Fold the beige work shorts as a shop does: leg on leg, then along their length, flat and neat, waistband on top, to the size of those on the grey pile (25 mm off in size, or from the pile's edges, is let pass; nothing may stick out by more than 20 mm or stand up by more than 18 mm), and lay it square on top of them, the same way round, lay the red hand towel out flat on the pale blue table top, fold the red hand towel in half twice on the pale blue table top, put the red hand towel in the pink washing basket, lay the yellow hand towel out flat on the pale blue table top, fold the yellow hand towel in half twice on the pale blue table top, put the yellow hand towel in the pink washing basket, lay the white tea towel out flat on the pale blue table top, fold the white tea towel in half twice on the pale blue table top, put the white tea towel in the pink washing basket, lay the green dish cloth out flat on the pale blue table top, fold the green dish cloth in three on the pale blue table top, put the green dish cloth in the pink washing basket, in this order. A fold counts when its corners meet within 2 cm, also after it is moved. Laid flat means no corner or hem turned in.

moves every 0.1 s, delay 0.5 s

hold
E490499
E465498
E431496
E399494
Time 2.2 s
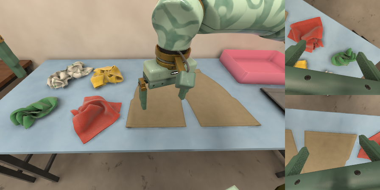C545 R514565307501600500405500469110e585517314 L416541300499600500405499468110e382501238 E482545

E381493
E381493
E399494
E433496
hold
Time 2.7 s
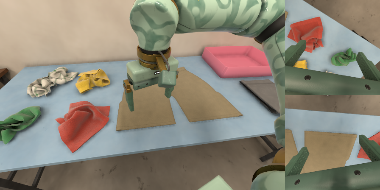C544 R496565308501600500414501448110e564517331 L402542280499600500415499448110e383501211 E469544

hold
hold
hold
hold
hold
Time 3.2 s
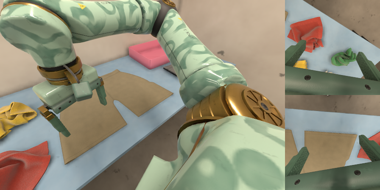C542 R460566298501600500447500415110e510518349 L389542230500600499448499415110e403502160 E442542

hold
E512504
E537512
E571524
E604534
E629543
E642547
E640547
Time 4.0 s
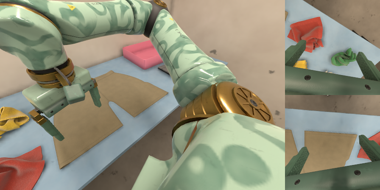C543 R460566298501600500448500415110e509518350 L389542230500600499448499414110e404502160 E441542

E625542
E599533
L500499499 E564521
hold
R500499499
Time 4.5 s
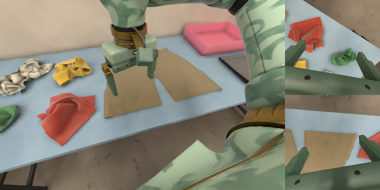C554 R505562310501600500409500459110e575514325 L409538293499600500409499458110e382498227 E475554

R500499499 L500500500
hold
hold
hold
hold
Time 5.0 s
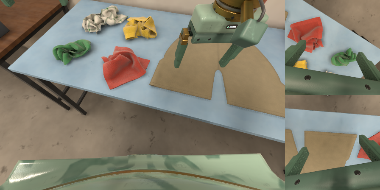C562 R538559303500600499400500500110e608511287 L442535326499600500400499499110e391495278 E500562

B501497498
B505490493
B509480488
B512471482
B515464478
B518458474
B520452470
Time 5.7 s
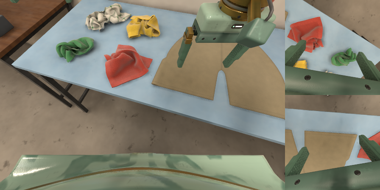C562 R538559302501600499400501501110e610511287 L443535327499600500400499500110e393495280 E500562

B521448467
B522445466
B522444466
B522445466
B521448467
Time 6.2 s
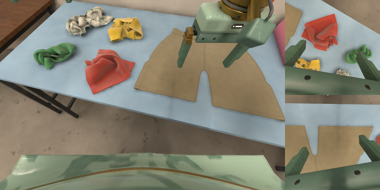C562 R538559302501600499400501501110e612511286 L443535327499600500400499500110e395495281 E500562

B520451470
B518456473
B516463477
B512471481
B509479487
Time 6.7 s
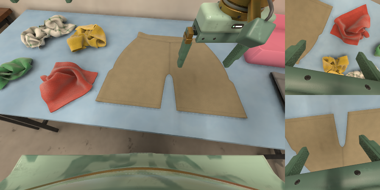C562 R538559302500600499400500501110e611511286 L443535327499600500400499500110e394495281 E500562

B505488492
hold
hold
hold
hold
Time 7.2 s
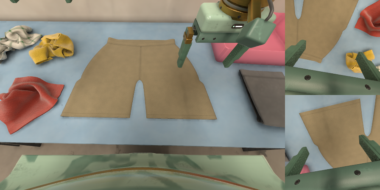C562 R538559302500600499400500501110e609511286 L443535327499600500400499500110e392495279 E500562

hold
E494499
E473493
E442483
E411474
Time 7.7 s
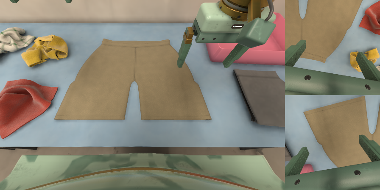C562 R538559302501600499400501501110e608511287 L443535327499600500400499500110e391495279 E500562

E392469
E393470
E414476
hold
hold
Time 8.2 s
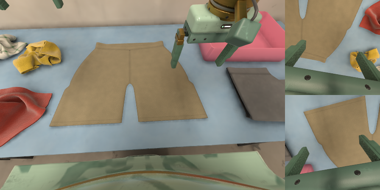C560 R528560306501600499401501487110e600512300 L431536318499600500401499486110e386496263 E492560

hold
hold
hold
hold
hold
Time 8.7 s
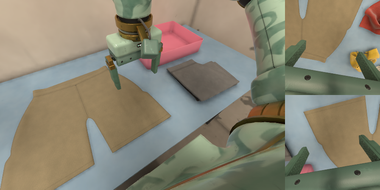C553 R492562310501600500417500445110e559514336 L400538277499600499417499444110e384498208 E466552

B500500502
B502500511
B505500526
B507501542
B509501555
B511501565
B512501570
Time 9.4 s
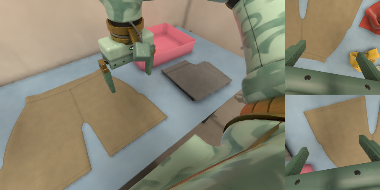C552 R491562310501600500418500443110e557514337 L399538276499600499418499442110e384498206 E465552

B512502571
B512502567
B510501559
B508500548
B506500534
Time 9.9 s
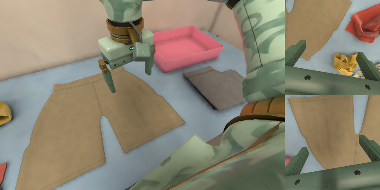C552 R491562310501600500418500443110e557514337 L399539276499600499418499442110e384498206 E465552

B503500517
hold
hold
hold
hold
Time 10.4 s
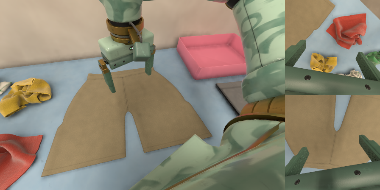C552 R491562310501600500418501443110e559514336 L399539276500600500418499442110e384498207 E465552

hold
hold
R499500498498501501500
R496501495496502502500
R493501492494503503500e501503501
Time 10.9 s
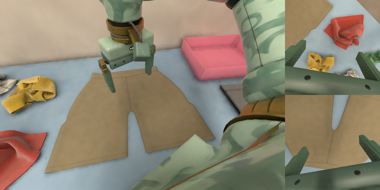C552 R491562310501600500418501443110e557514337 L399539276499600499418499442110e384498206 E465552

R490501489491505504500e500501500
R487501486488507505500e500504501
R484500483485509506500e499507502
R481498480482511507500e501511503
R478495478479514507500e502511503
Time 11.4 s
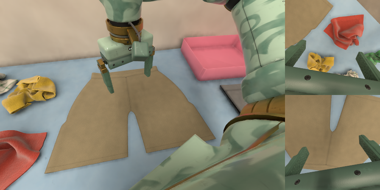C552 R490563308498600495416495445110e557515337 L399538276499600499418499442110e384498206 E465552

R474491478476517507500e501512503
R470486478473519507500e502512503
R467480481469522507500e502512502
R463474485466526506500e503516503
R460469493462529505500e503518503
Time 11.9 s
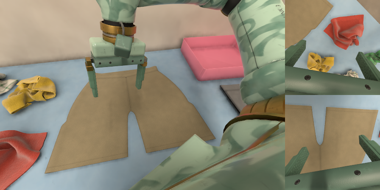C552 R480562299484593468410473466110e557519338 L399539276499600499418499442110e384498206 E465552

R457464503459531504500e502517502
R455460516457532503500e503516502
R455460528455533502500e500517502
R455462541455534502500e498514501
R457465553457534503500e496512501
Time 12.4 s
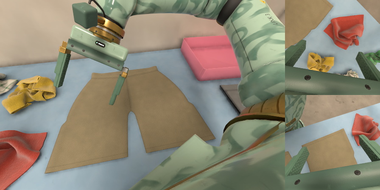C552 R462551290454561436411462526110e557526340 L399538275499600499418499442110e384498206 E465552

R460471560460534503500e492510501
R462479565464534503500e487508501
R465487565470533502500
R470498562476533499500e479501501
R474506557481533495500e476498500
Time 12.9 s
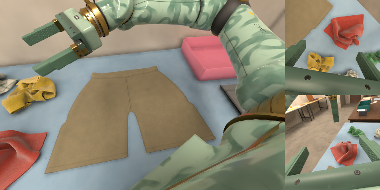C552 R440533304419514443443501582110e557532340 L399539276499600499418499442110e384498206 E465552

R479516551485531490500e475496499
R485524543488529486500e472493497
R492532534489527482500e472492496
R498537527490524479500e474493496
R505541519491521476500e475493495
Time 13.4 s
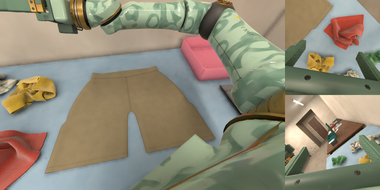C552 R420526340400496504501553585110e547534341 L399539275499600499418499442110e384498206 E465552

R512543513492519475500e478495495
R518542507492517474500e480494494
R522542503491515474500e481496494
R525538500491513475500e484497495
R528536497491511477500e487499496
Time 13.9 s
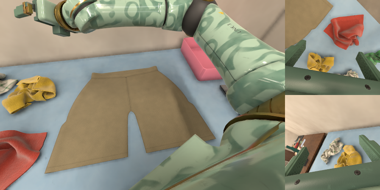C552 R416544358417532545555558560110e534531339 L399539276499600499418499442110e384498206 E465552

R528531496492510479500e488499496
R527525495493508480500e489500496
R525521494493507482500e491502497
R522517494494506485500e491500497
R519513494495504487500e495501498
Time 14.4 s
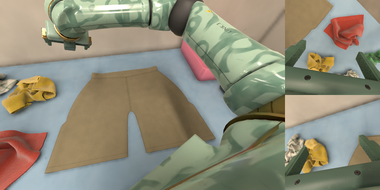C552 R428566360453570554588533534110e525529336 L399539276499600499418499442110e384498206 E465552

R516509495496503490500
R512507497497503492500
R507503498498502495500
R503501498
R501500499500500499500
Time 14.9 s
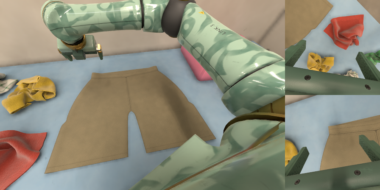C552 R440577357483586549598508520110e521530335 L399539276499600499418499442110e384498206 E465552

hold
hold
hold
hold
R501499499
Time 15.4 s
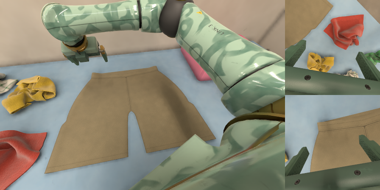C552 R443579356492588546598500518110e520530335 L399539276499600499418499442110e384498206 E465552

R501498499
hold
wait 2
R498502503501500500495 L505508498500502500495
R495506506501500499485 L510518496500505499485
R492510509501500499500 L514530494501509499500
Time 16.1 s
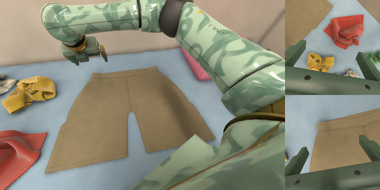C552 R443579356492588546598500518110e520529334 L399539276499600499418499442110e384498206 E465552

R489512512502500499490 L517538492501511498490
R488514512503500499500 L518542491501512498500
R489515512503500499490 L518542492501512498490
R490516512502500499500 L516542493501511498500
R491517512503500498489 L515542494501511498489
R491518511 L514543494501512498500
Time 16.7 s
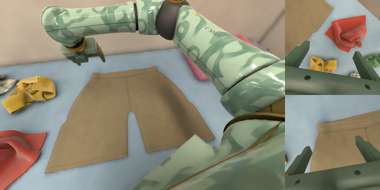C552 R441581359493588547598499517095e517531334 L403546274500600500414500449095e382502205 E465552

R491517510503499499496 L512543495500512498496
R492518510 L511544495500509499500
R493519510 L510544496501506499500
R493521509501500500500 L508544496
R493521508 L507545496500501500500
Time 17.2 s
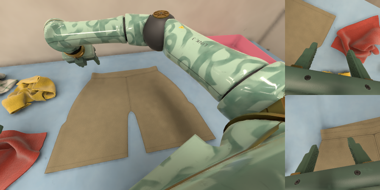C552 R435591366496586551598494517064e508539329 L412571270504600501405505471064e376518205 E465552

R494523507 L506545496
R494523507500500500500 L505544497
R495519506 L504536498
R497513503 L502526498
R499506501 L501513499
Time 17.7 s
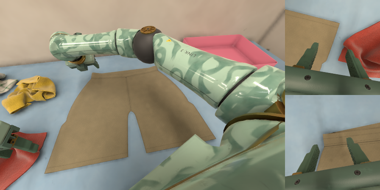C552 R431601371496585553598493517060e503545325 L417592268507600501402507483060e374530206 E465552

hold
R500499500 L501499500
hold
hold
hold
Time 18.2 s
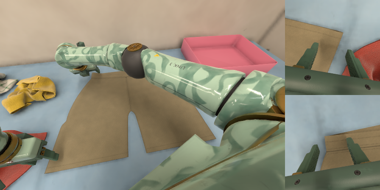C552 R428611375497585553598493517060e496552317 L420613267507600501402507483060e374542209 E465552

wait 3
R501500500
R501502500 L500501499
R500504500 L501503499
R500505500 L501505499
R500505500 L500505499
R500505500 L500505499
R500505500 L500505499
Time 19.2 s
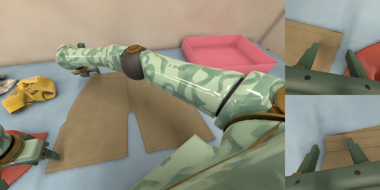C552 R428612375497584553598493517060e495552317 L420614267507600501402507483060e374542209 E465552

R501505500 L501505499500499500500
R500504500 L501504499
R500504500 L501503500
L500502499
hold
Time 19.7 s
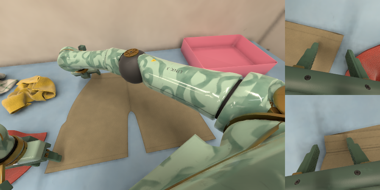C552 R428615375497584553598493517060e493554314 L420617266507600501402507483060e374544209 E465552

R501499500499500500500
hold
R500499500500500500500
hold
hold
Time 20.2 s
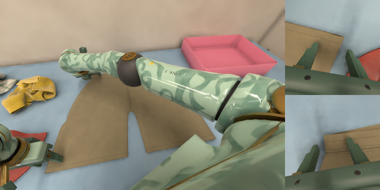C552 R428617375496584554598493517060e492555313 L420619266507600501402507482060e374545209 E465552

hold
R500501500 L501501500
R500502501 L501502500
R500502501 L500502500
R501501501 L500502500
R501501501 L500502500
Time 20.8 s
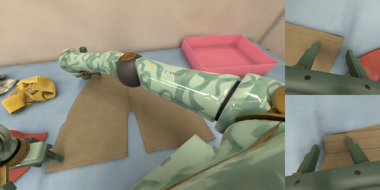C552 R428617376497585553598493517060e492555312 L420619266507600501402507482060e374545209 E465552

R500502501 L501502500
R500502500 L500502499
R501501500 L500502499
L500502500
hold
